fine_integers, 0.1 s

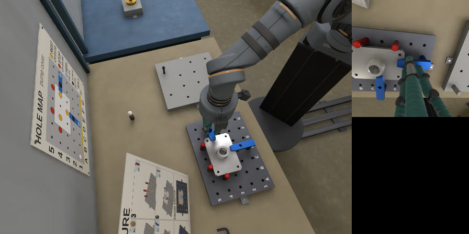R 630 -175 946, 1 0 -100, 23 -97 0, 24. Base. Camera 923 -52 1606, -34 -33 -88, -64 77 -4
62968,-17463,94598,31199,3676,120,2377,0,0,0

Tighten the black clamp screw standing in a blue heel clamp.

62980,-17449,94597,29253,11505,116,2379,12,-15,1
